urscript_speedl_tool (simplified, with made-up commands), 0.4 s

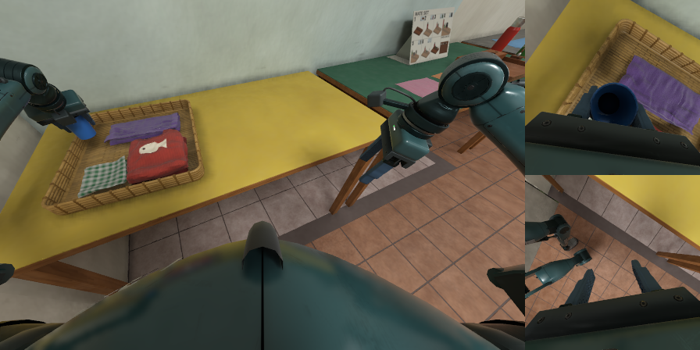R 245 309 285, -24 97 9, 35 0 94, 66. L -587 331 491, -33 84 42, 78 -1 63, 53. Base. Head 0 50. Camera 459, 0 76 64, 100 0 0

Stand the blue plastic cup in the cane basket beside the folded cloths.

right: speedl(in_tool([0.000, 0.000, 0.000, 0.00, 0.00, 0.00]), a=5)
right: rq_move(101)
left: speedl(in_tool([0.000, 0.000, 0.000, 0.00, 0.00, 0.00]), a=5)
left: rq_move(138)
set_base([-0.009, -0.018, -0.001])
set_head([0.00, 0.00])
